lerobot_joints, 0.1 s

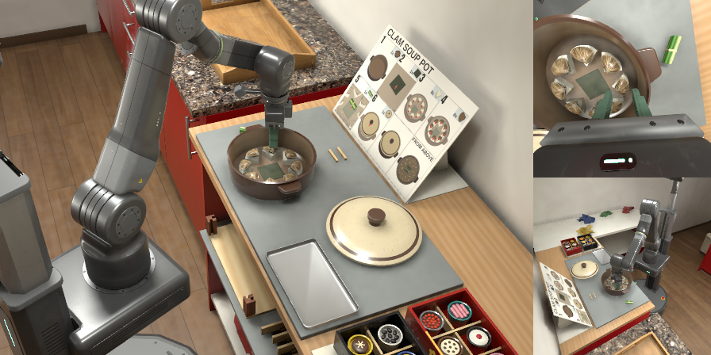R joints -10 38 84 0 58 52, 568 20 83, 0 0 -100, 68 73 0, 36. Torso joints 441. Base. Camera -408 -944 1179, 52 53 -67, 72 -69 2
{"j1.pos": -9.6, "j2.pos": 37.8, "j3.pos": 84.3, "j4.pos": 0.0, "j5.pos": 57.8, "j6.pos": 52.5, "grip.pos": 33, "t1.pos": 441.0, "forward.pos": 0.0, "left.pos": 0.0, "turn_left.pos": 0.0}

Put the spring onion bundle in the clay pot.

{"j1.pos": -11.8, "j2.pos": 34.8, "j3.pos": 80.5, "j4.pos": 0.0, "j5.pos": 64.7, "j6.pos": 57.7, "grip.pos": 30, "t1.pos": 440.9, "forward.pos": -0.1, "left.pos": 0.0, "turn_left.pos": 0.0}
